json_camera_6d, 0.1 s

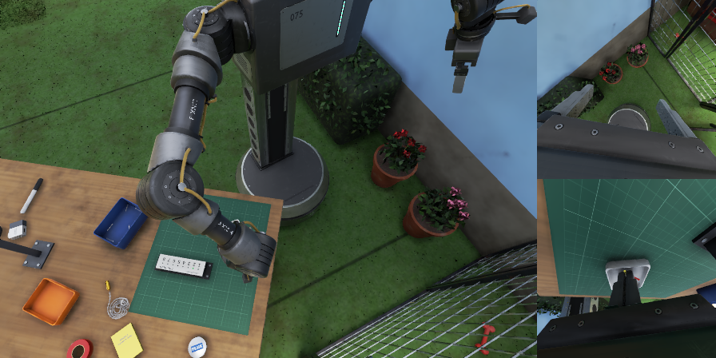R -110 186 878, -25 -3 97, -87 46 -21, 2. L 488 -277 687, 44 34 83, -37 91 -18, 110. Base. Camera 883, -3 -45 -89
{"right": {"position": [-0.110, 0.186, 0.878], "rotation": [0.435, 0.889, 0.144, -0.865, 0.457, -0.207], "gripper": 0.002}, "left": {"position": [0.488, -0.277, 0.687], "rotation": [0.822, 0.225, -0.523, -0.366, 0.913, -0.182], "gripper": 0.110}, "base": [0.000, 0.000, 0.000]}

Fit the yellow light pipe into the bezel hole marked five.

{"right": {"position": [-0.111, 0.187, 0.880], "rotation": [0.438, 0.892, 0.110, -0.869, 0.451, -0.203], "gripper": 0.004}, "left": {"position": [0.488, -0.277, 0.686], "rotation": [0.822, 0.225, -0.523, -0.366, 0.913, -0.182], "gripper": 0.110}, "base": [0.000, 0.000, 0.000]}
